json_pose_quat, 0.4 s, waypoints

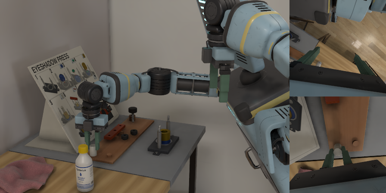R 655 -137 47, 0 0 -100, -96 27 0, 25. L 284 231 370, 0 0 -100, 0 100 0, 110. Base. Camera 519 1249 693, -4 -95 -31, -100 4 -1
{"right": {"position": [0.655, -0.137, 0.047], "rotation": [0.000, -0.606, 0.796, -0.001], "gripper": 0.025}, "left": {"position": [0.284, 0.231, 0.370], "rotation": [0.000, -0.001, 1.000, 0.000], "gripper": 0.110}, "base": [0.000, 0.000, 0.000]}

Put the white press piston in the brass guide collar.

{"right": {"position": [0.630, -0.145, 0.073], "rotation": [0.001, -0.606, 0.796, -0.001], "gripper": 0.018}}
